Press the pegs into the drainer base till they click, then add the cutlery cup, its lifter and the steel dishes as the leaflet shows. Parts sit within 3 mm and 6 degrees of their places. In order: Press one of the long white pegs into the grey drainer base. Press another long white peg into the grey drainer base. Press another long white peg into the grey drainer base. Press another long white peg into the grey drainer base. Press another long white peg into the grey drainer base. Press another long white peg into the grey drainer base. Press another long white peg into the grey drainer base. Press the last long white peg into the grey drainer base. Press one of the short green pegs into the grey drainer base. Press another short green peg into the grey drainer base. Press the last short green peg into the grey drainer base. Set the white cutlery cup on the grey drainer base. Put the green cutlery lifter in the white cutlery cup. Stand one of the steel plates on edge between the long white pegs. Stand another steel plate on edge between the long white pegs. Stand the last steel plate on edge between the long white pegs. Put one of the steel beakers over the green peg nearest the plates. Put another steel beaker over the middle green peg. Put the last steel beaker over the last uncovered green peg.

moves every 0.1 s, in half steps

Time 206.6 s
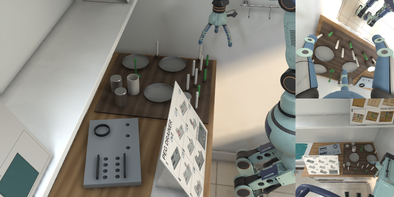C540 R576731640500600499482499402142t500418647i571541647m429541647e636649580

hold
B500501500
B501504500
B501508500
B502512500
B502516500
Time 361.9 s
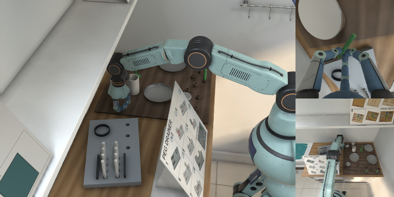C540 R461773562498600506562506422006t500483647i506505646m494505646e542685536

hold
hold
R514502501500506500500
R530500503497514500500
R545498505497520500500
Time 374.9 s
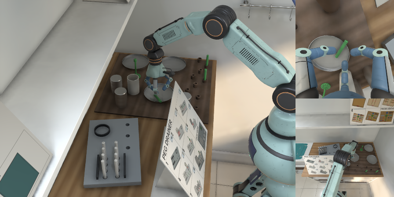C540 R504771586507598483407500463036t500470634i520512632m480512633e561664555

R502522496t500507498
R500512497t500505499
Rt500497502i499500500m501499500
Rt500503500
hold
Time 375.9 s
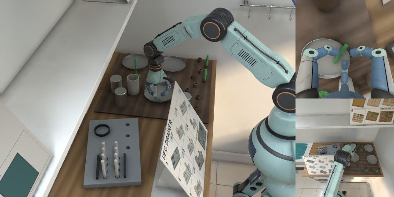C540 R504778585506598483407500463029t500477633i519511633m481511633e559666556

R502520496
R503518497
R501516499
R500514497
R500510497
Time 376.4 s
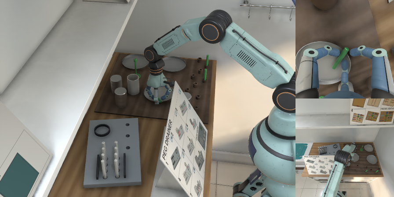C540 R505783584506598483407500463029t500478632i520511633m481511633e558669556

R500506500
R500504500
hold
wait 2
Rt500505500i495498500m504498500
hold
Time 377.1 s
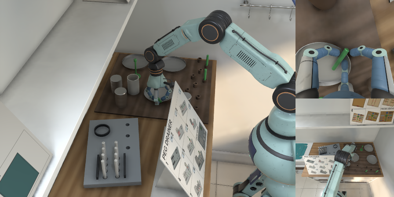C540 R505783584506598483407500463028t500478632i519511633m481511633e558669556

Ri495498500m504498500
Rt500504500i496497500m504498500
Ri496497500m504497500
Rt500499500i496497500m504497500
Ri495497500m505497500
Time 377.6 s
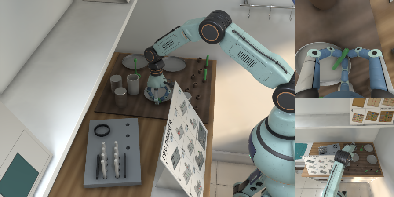C540 R505783584506598483407500463016t500483633i513508633m487508633e558669556

Ri495497499m505497499
Ri499499499m505497499
Ri501500499m505497499
Rm505497500
Rm505497500
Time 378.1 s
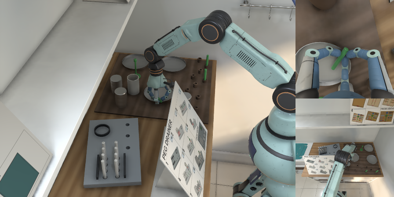C540 R505783584506598483407500463012t500481633i511507632m492505633e558669556

Rt500503499i498499499m502498498
R500500500t500505497i495497497m503497495
Rt500507497i493496496m505496494
hold
Rt500506497
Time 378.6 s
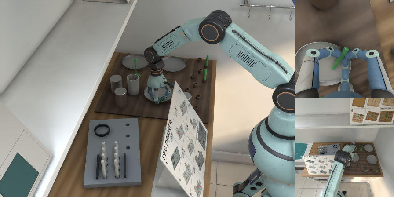C540 R505783584506598483407500463008t500482633i508505631m494505632e558669556

Rm505495496
hold
hold
R500494500
R500486500
R500482500
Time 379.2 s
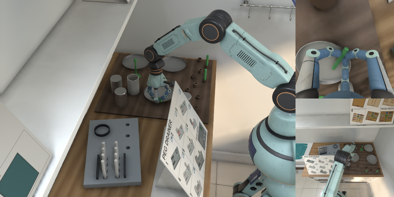C540 R504782584506598483407500463007t500482633i508505631m494505632e558668556

R500482500
R500484500
R500484500
R500482500
R500484500
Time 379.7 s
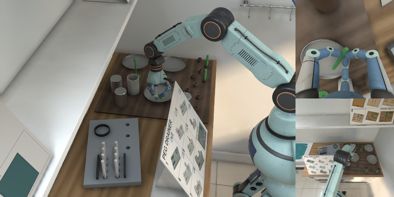C540 R504777584506598483407500463007t500482633i508505631m494505632e560665555

R500490500499500499500
hold
hold
hold
R507484505496504498500
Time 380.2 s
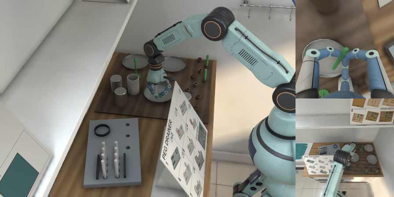C540 R505776584507598482407500463007t500482633i508505631m494505632e560665555

R512468510492508497500
R518464514483512496500
R520466517476518495500
R525468518473520492500
R530470518472522493500
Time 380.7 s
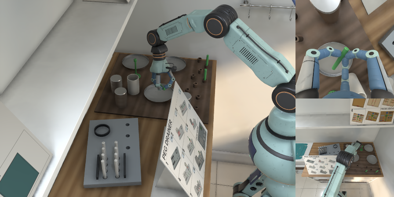C540 R510766587508594466403500476007t500482633i508505631m494505632e563666561

R533474519471522494500
R536474519470522497500
R539478516472524499500
R542482516472524499500
R543484515470524500500
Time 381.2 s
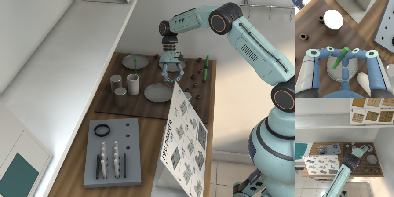C540 R519759591500581441400499498007t500482633i508505631m495505632e570668571

R542486513472524501500
R543488512473524503500
R543490509473524503500
R544490506473524506500
R542492505474524507500
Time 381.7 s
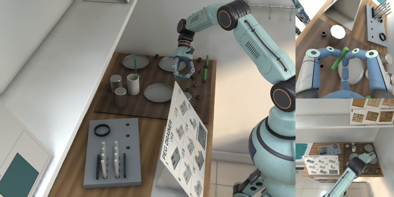C540 R530755594482563424402498522007t500482633i508505631m495505632e580668579

R542492505476526506500
R541494503477528507500
R537496502478526509500
R535496500477526510500
R534496499478526512500
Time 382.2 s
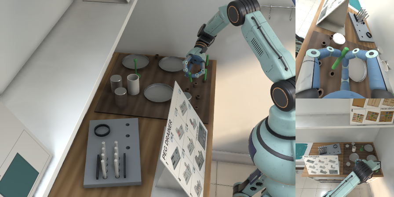C540 R540753594457543420412498547007t500482633i508505631m495505632e590667585

R531498499480528510500
R530500497481528512500
R527502494482528513500
R523504495482528513500
R520506495484528512500
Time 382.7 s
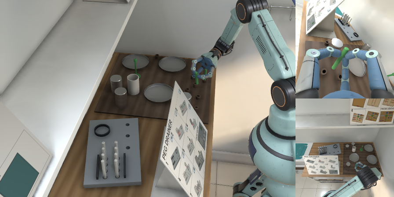C540 R547752594433522429427499569007t500482633i508505631m495505632e599667589

R519510494485530513500
R516512494485532513500
R513514494488530514500
R509518495490528512500
R506528495491524511500
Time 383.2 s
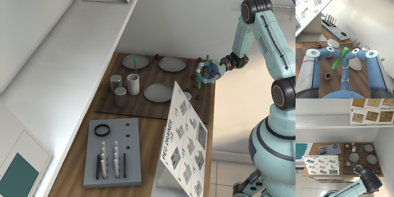C540 R551756593413505450450501587007t500482633i508505631m495505632e605671594

R504534496494516508500
R501534499498508504500
R500528500
R500516500
R500504500
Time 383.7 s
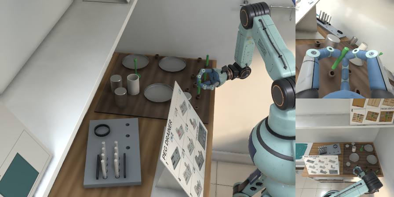C540 R551763593410500457457501590007t500482633i508505631m495505632e606679597

hold
hold
R500508503
R501516507
R501518507
R500516506
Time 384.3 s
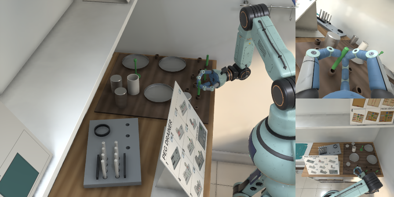C540 R551766594410500457457501590007t500482633i508505631m495505632e606682599

R500512503
R500510500
R500510500
R500512500
R501512501
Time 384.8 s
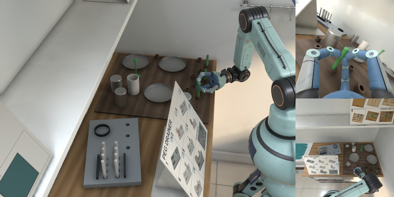C540 R551769594410500457457501590007t500482633i508505631m495505632e606685600

R500510500
R500506500
hold
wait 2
Rt500503498i500499499m500498498
Rt500499499i506502501m493502500
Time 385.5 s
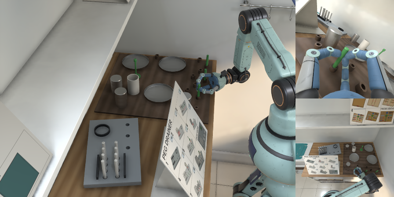C540 R551770594410500457457501590007t500482633i508506631m495505632e606686600

Rt500497500i510505502m487505501
Rt500496500i511505502m487505501
Ri508504501m490505501
Ri504502500m496502500
Rm499501500
